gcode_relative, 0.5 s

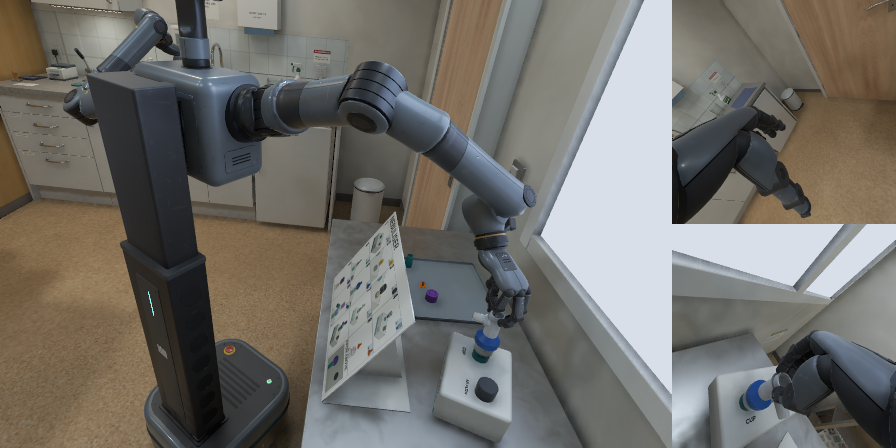R 173 -768 1019, -8 -3 -100, -54 -84 7, 20, tips 16 30 123, 25 64 124, 6 68 125, -14 43 57. L 342 499 1261, 0 -1 -100, -100 0 0, 96, tips 17 13 122, 29 -106 123, 6 -107 125, -18 -107 121. Base. Camera -501 -783 1526, 72 47 -50, 59 -81 8

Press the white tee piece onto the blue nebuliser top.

T1 G91 G1 X-0.1 Y0.4 Z15.1 A0.0 B0.0 C0.0 S5.2
T1 M100 (thumb) -1.4 -7.0 4.6
T1 M100 (index) 0.1 4.0 1.7
T1 M100 (middle) 0.0 4.4 2.1
T2 G91 G1 X0.0 Y-0.4 Z0.1
